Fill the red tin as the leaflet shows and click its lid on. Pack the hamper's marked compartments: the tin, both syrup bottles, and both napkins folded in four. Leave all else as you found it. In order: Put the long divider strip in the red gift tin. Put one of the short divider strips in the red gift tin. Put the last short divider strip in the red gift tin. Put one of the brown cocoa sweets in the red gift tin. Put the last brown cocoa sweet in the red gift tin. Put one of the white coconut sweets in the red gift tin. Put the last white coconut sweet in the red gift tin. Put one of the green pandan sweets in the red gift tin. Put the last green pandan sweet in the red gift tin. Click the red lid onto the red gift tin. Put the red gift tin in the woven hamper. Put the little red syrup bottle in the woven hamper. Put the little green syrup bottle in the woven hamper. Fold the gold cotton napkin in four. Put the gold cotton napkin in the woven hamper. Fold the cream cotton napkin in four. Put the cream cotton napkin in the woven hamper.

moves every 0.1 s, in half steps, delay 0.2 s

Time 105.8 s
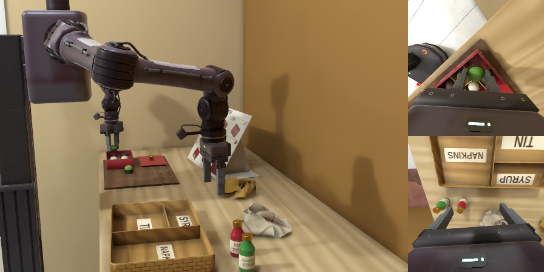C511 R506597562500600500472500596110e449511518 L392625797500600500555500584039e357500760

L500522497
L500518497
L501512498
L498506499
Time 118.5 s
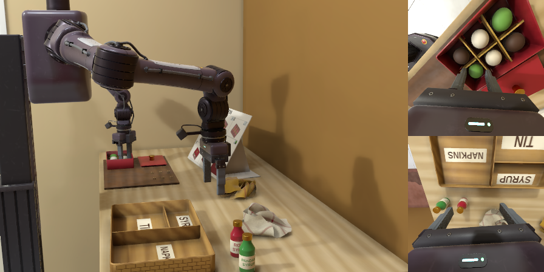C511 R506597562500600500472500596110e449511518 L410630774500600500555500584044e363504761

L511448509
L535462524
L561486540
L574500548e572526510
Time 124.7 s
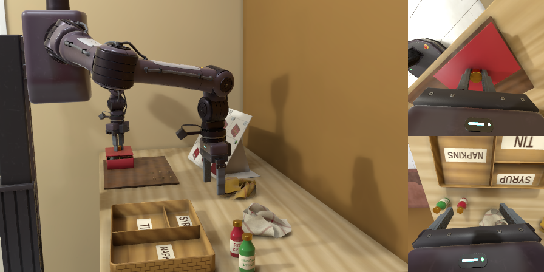C511 R506597562500600500472500596110e449511518 L401622785500600500555500584026e356499759

hold
hold
L500498500
hold
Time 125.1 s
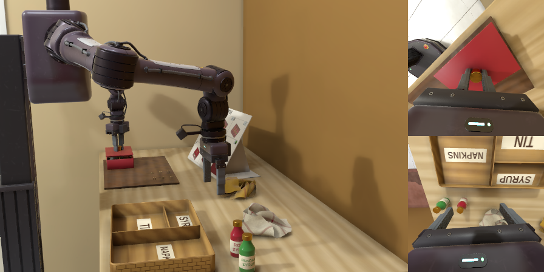C511 R506596562500600500472500596110e449511518 L401622785500600500555500584026e356499759

L498498499
hold
L498500499
L498504499
L498506499
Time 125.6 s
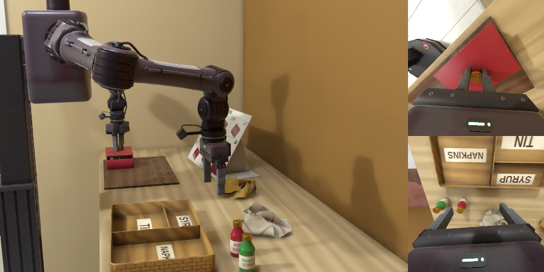C511 R506597562500600500472500596110e449511518 L401622785500600500555500584026e356499759

L498506499
L500506497
L500506497
L498506499
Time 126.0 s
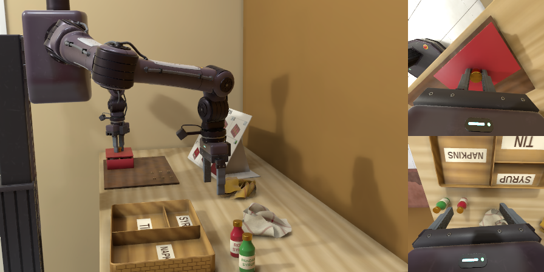C511 R506597562500600500472500596110e449511518 L401624785500600500555500584026e357499760

L498506499
L498506499
L498506499
hold
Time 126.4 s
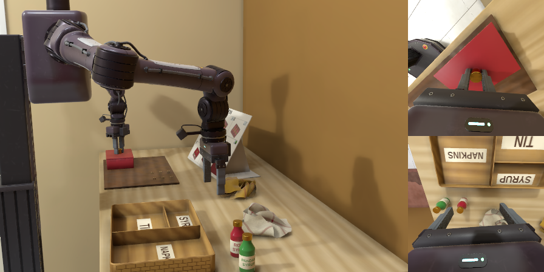C511 R506597562500600500472500596110e449511518 L402625785500600500555500584026e358500760

hold
hold
L498508499
L498512499
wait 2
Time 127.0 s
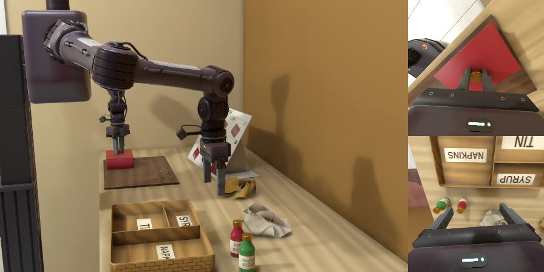C511 R506597561500600500472500596110e449511518 L402625785500600500555500584026e358500760

hold
L498516499
L498518499
hold
hold
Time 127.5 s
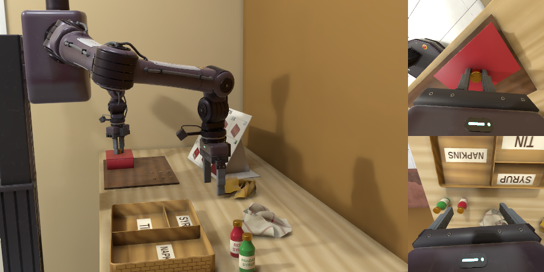C511 R506597561500600500472500596110e449511518 L402625785500600500555500584026e358501760

hold
L498512499
L498506499
L498502499
L498496499
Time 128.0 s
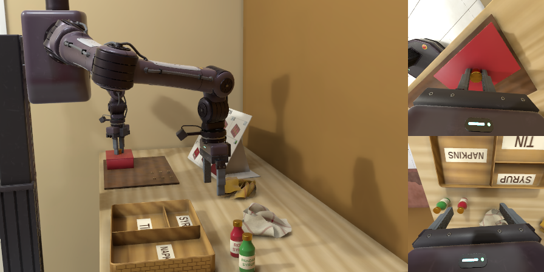C511 R506597561500600500472500596110e449511518 L402625785500600500555500584026e358501760

L498492499
L498486499
L497482497
L498484496
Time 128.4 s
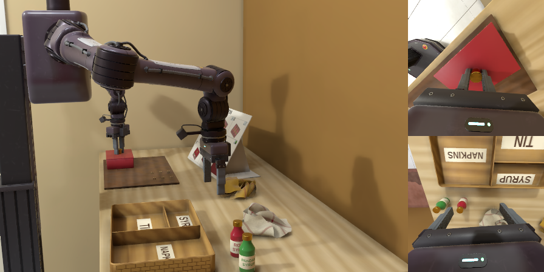C511 R506596562500600500472500596110e449511518 L402625785500600500555500584026e358500760

L500488497501500498500
hold
hold
hold
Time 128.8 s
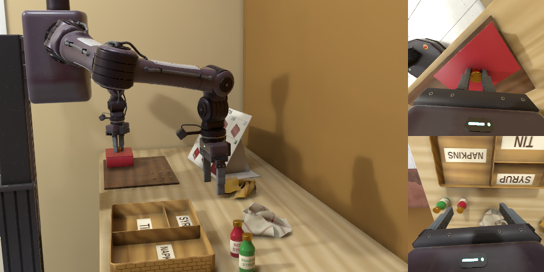C511 R506596562500600500472500596110e449511518 L401623785500600500555500584026e356499760

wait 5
L501490496
L505482491
L506470487
L507466482
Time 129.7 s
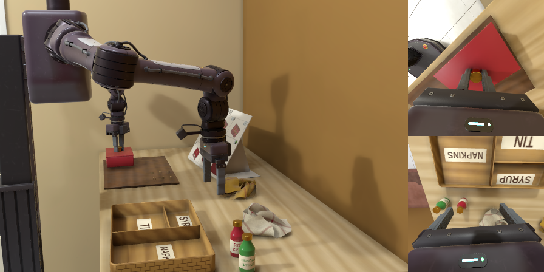C511 R506596562500600500472500596110e449511518 L402622785500600500555500584026e356499759

L508466484
L508466484
L510468482e488502498
L508468484
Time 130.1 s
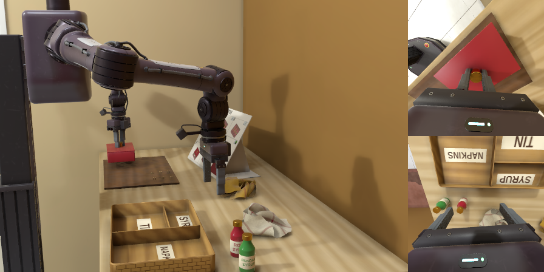C511 R506596562500600500472500596110e449511518 L404615782500600500555500584026e352496758

L506472487
L503480490
L502488494
hold
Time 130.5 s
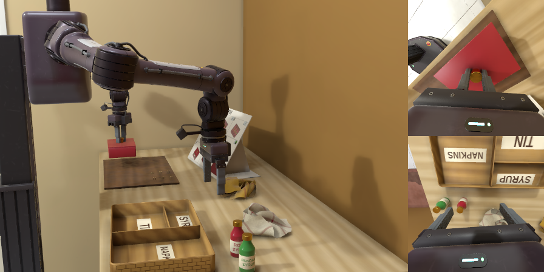C511 R506596562500600500472500596110e449512518 L406610779500600500555500584026e350496757

hold
hold
B500500499
B500500490
B500500473
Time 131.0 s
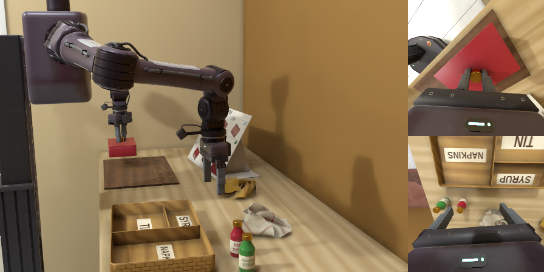C511 R506596562500600500472500596110e449512518 L406610779500600500555500584026e350496758

B500500455
B500500444
B500500441
L498494496 B500500445
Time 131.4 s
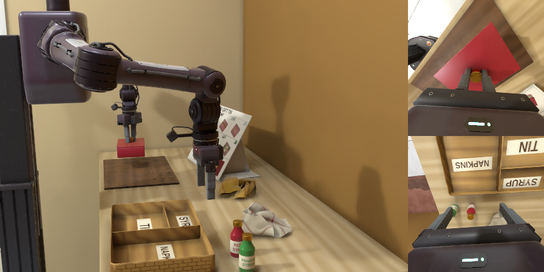C511 R498596549500600500482500598110e441512513 L421610775500600500563500578026e360496759

B500500456
B500500472
hold
hold
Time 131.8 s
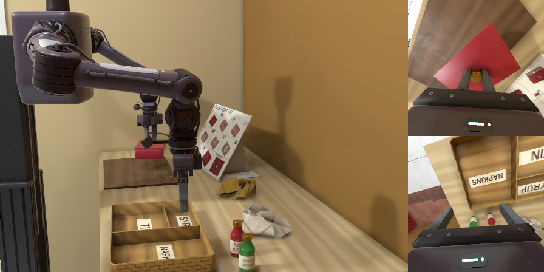C511 R485597530500600500498500600110e419512503 L443609766500600500574500567026e383496760

hold
hold
hold
L501494478
